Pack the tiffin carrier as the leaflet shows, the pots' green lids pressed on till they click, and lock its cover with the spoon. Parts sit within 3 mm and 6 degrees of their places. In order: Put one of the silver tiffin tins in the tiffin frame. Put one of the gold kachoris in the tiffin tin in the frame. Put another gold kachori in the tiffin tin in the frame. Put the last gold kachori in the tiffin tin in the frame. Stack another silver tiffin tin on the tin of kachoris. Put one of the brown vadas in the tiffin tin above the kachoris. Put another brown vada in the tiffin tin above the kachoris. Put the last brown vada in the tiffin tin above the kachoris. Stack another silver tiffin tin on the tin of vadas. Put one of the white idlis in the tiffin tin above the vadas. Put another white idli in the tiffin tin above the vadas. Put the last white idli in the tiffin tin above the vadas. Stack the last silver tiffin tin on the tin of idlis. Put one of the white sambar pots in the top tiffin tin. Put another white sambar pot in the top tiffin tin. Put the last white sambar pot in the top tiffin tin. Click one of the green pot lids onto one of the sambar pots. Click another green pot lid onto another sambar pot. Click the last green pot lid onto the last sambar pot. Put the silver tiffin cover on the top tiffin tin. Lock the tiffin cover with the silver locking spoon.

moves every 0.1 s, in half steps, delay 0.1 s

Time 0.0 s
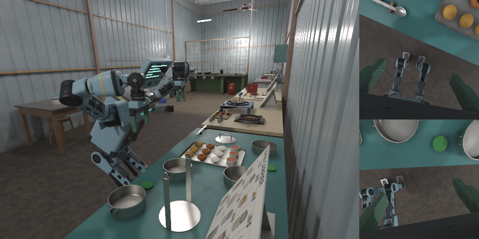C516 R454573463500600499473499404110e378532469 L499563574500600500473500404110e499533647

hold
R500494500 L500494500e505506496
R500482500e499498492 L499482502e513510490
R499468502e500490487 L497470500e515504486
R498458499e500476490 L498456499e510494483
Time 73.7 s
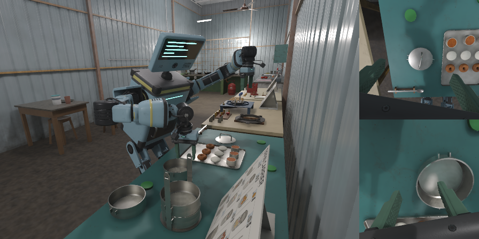C516 R506607450502600506403501526062e427547436 L602544554501600500435500424110e587521624

R543528592506486499500e569512504
R543530592503486500500e572512507
R543528592504486498500e576512512
R542528594506486499500e580514517
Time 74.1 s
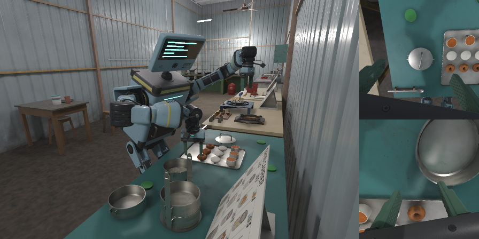C516 R516614471502600509401500516062e442549437 L602544554501600500435500424110e587521624

R543530592506486499500e579516521
R545528591503486500500
R539524582503486500500
R529520562503490500500
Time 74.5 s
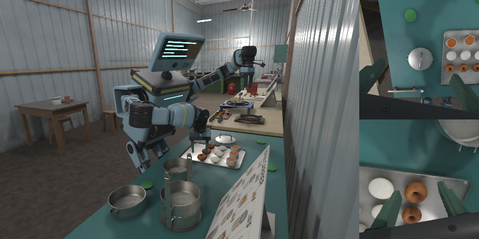C516 R526620491501599512400500505062e460552442 L602544554501600500435500424110e587521624

R517512538501494498500
R508504516501498498500
hold
R500500500
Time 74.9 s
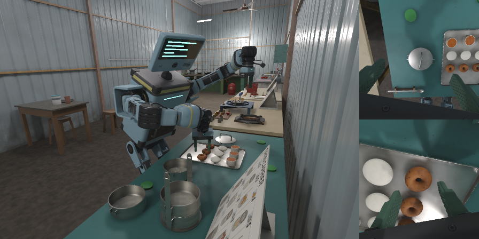C516 R529622499501599514400500501062e468555445 L602544555501600500435500424110e587521624

hold
R500510500500500500504
R500530500
R500546500
R501546498e505520504
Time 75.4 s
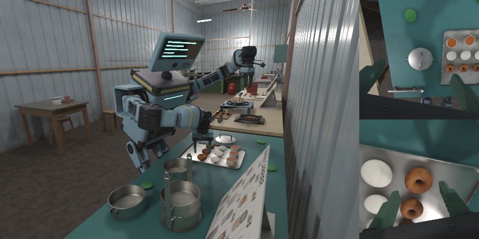C516 R529625499500599514400500501066e468557445 L602544555501600500435500424110e587521624

R500536500e505512504
R500518500
hold
hold
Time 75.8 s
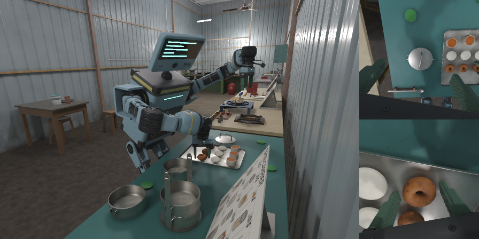C516 R529633499500599514400500501066e469560446 L602544555501600500435500424110e587521624

R500500500500498500483
hold
hold
hold
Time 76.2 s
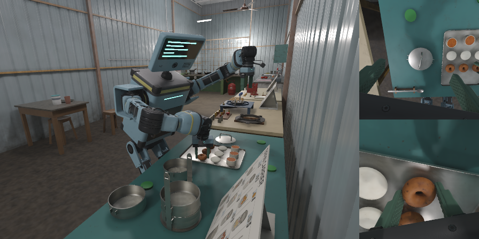C516 R529633499500599514400500500052e469560446 L602544555501600500435500424110e587521624

hold
R498486499
R499470494
R494454475
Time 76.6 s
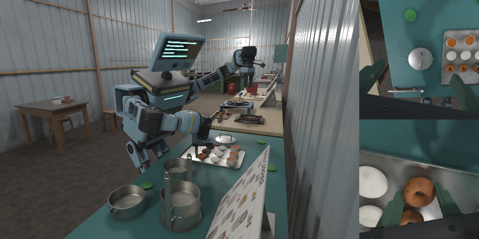C516 R529631498500599514400500500050e468559446 L602544554501600500435500424110e587521624

R484444451
R477442433
R473442422
R472444417e438468479
